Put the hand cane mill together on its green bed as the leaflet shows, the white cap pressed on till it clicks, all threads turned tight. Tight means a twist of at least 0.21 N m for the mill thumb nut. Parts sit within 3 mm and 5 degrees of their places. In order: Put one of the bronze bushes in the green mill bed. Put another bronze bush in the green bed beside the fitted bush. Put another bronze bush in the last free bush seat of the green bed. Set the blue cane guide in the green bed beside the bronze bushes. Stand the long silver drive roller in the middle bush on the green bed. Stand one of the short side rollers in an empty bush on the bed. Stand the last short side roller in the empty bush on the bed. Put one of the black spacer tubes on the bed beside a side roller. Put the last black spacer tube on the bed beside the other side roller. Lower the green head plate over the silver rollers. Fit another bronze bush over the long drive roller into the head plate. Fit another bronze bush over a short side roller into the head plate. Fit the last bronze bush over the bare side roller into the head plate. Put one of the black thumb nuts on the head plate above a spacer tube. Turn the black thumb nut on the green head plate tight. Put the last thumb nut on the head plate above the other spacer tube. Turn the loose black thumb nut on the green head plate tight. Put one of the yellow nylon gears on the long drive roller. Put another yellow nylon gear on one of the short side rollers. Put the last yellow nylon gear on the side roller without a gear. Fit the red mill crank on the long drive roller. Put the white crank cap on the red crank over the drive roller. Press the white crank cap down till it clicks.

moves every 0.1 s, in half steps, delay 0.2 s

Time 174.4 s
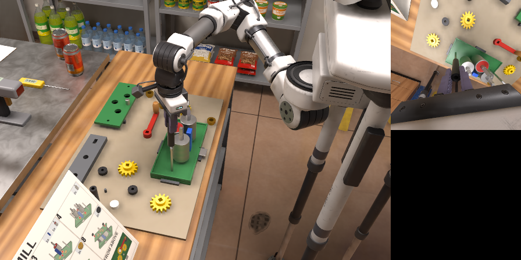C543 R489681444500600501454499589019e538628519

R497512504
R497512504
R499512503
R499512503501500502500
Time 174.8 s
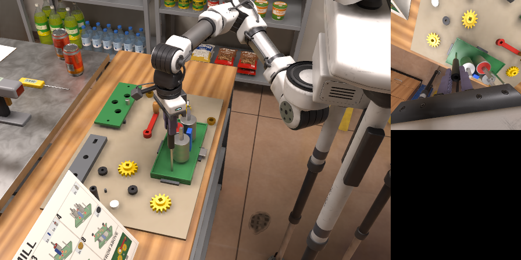C543 R488683444502600498454503589019e538631521

R499512503
R501512502
R500512500505500502500
R502510499
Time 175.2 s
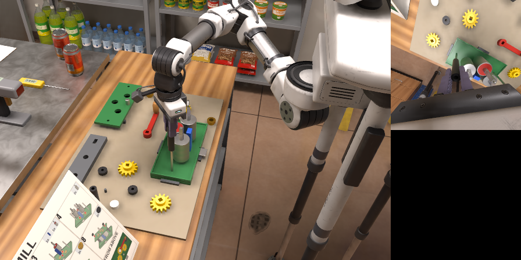C543 R488686444501600497454503589019e538632521

R501508497506500504500
hold
hold
hold
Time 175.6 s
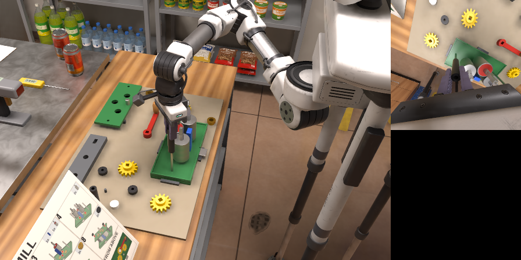C543 R488688444500600501454499589019e537631520

R500518500
R500536500
R500552500
R500556500e489532505
R500560500
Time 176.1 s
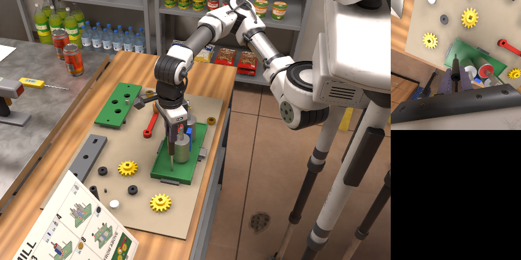C543 R489691444500600501454499589019e537632520

R500560500
R500554500
R500544500
R500532500
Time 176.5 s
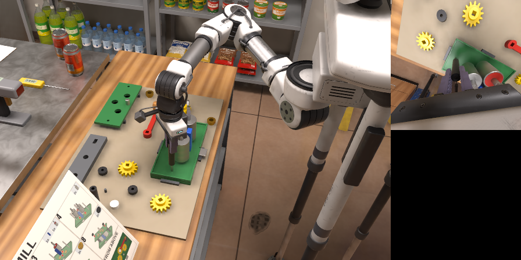C543 R488703444500600501454499589019e535639521

R500520500
R500510500
hold
hold
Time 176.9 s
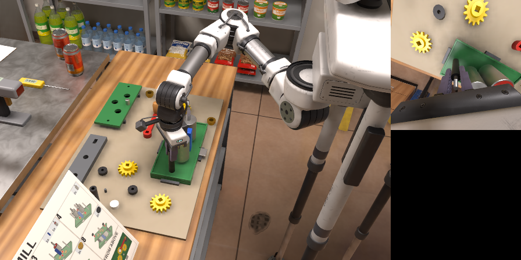C543 R488710444499600501454499589019e534642522

R500500500
hold
hold
hold
R500500500500500500515
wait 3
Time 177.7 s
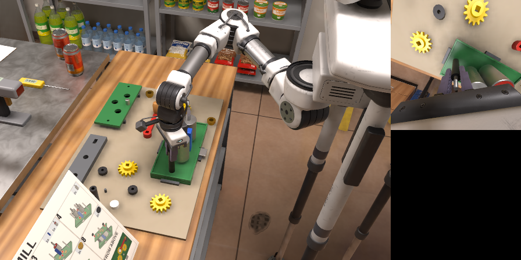C543 R488710444499600501454499589019e534642522

hold
hold
R500494500
R500480500
R500464500
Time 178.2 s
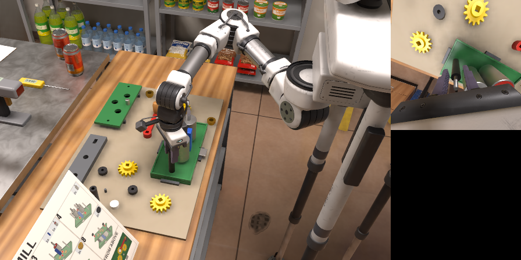C543 R488710444499600501454499589034e534642522

R497450499
R486448491
R461456477
R432468460
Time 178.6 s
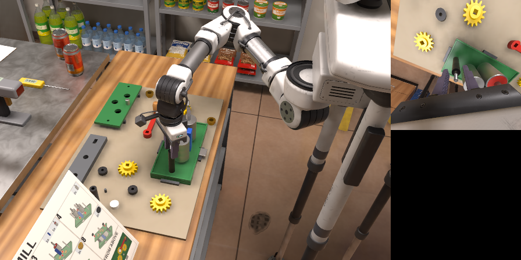C543 R488704444499600501454499589034e534638521

R409478446
R396486437
R391492432500500500500
R391496432
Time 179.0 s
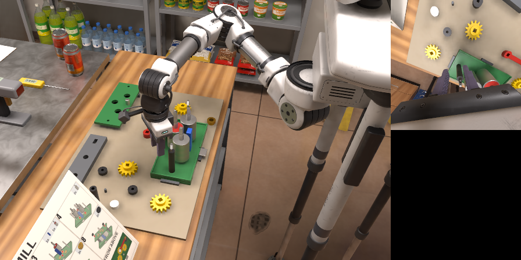C543 R477696437500600501454499589034e524635513

R392500434
R393506436
R400512441
R415518449
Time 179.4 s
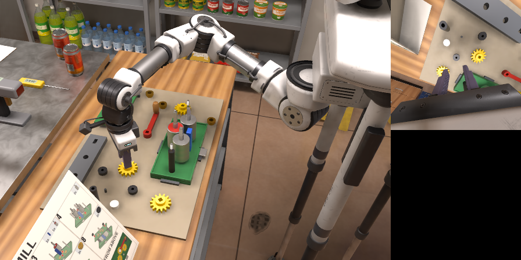C543 R455695423501600501454500589034e507636496

R439526464
R460530478
R480530492
R494524496
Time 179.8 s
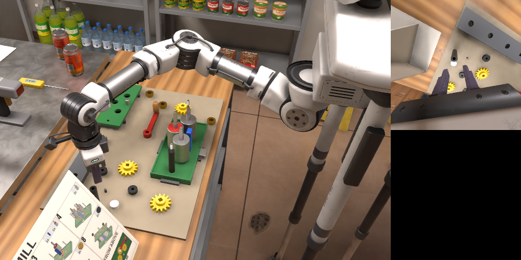C543 R438698412501600501454500589034e497640480

hold
hold
hold
R500518500
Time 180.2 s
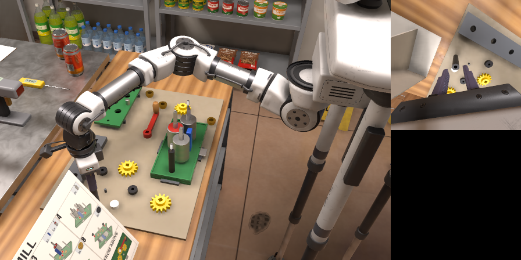C543 R436703411500600501454500589034e496642478

R502538499
R502552499
R500550500
R500538500
